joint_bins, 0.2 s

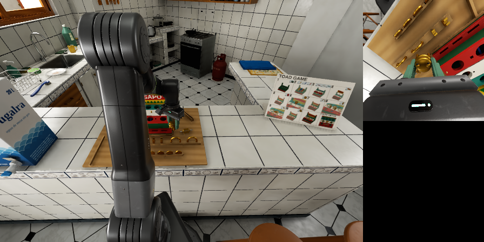R joints 33 32 92 0 56 34, 407 -307 133, 0 0 -100, 92 39 0, 38. Torso joints 538. Base. Head -32 42. Camera -98 -45 675, 63 -39 -67, -53 -85 0

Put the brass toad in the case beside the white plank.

112 138 103 126 144 107 64 128 128 128 128 128 128
